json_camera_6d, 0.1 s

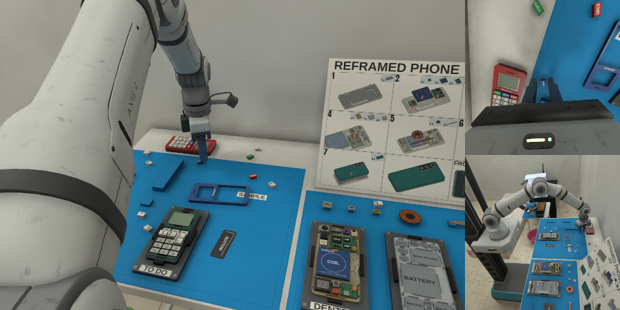R -78 -4 917, 6 84 54, 15 53 -83, 22. Camera 518, -6 -84 -54
{"arm": {"position": [-0.078, -0.004, 0.917], "rotation": [0.988, -0.126, 0.093, 0.146, 0.531, -0.835], "gripper": 0.022}}

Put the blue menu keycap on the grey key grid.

{"arm": {"position": [-0.085, 0.004, 0.920], "rotation": [0.988, -0.126, 0.093, 0.146, 0.530, -0.835], "gripper": 0.022}}
